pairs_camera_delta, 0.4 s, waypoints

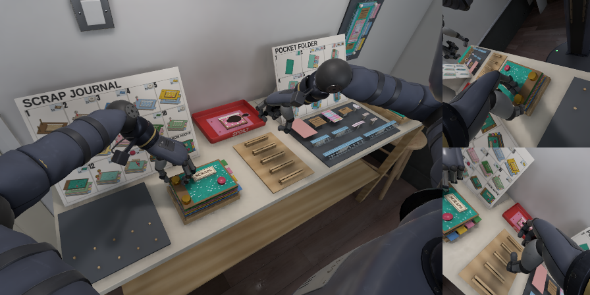R 148 -61 691, -5 72 69, -71 -51 48, 24, tips 17 20 106, 17 74 108, 7 44 74, -10 40 66, -22 39 60. L -126 87 651, -6 72 69, -100 -3 -5, 32, tips 15 -23 124, 23 -70 125, 6 -70 125, -10 -41 64, -22 -40 57. Base. Camera 598, 6 -72 -69

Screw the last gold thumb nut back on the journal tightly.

R: position x=+0 y=+0 z=+0 grip=+1 index index_x=+0 index_y=+0 index_z=+0 middle middle_x=+0 middle_y=+0 middle_z=+0 ring ring_x=+0 ring_y=+0 ring_z=+0 little little_x=+1 little_y=+0 little_z=+0 | L: position x=+0 y=+0 z=+0 rotation rx=+0.1 ry=-1.5 rz=-2.0 grip=-1 thumb thumb_x=+0 thumb_y=-2 thumb_z=+0 index index_x=+0 index_y=+1 index_z=+0 middle middle_x=+0 middle_y=+2 middle_z=+0 ring ring_x=+0 ring_y=+1 ring_z=+2 little little_x=+1 little_y=+0 little_z=+2 | base forward=+0 left=+0 turn_left=+0.0
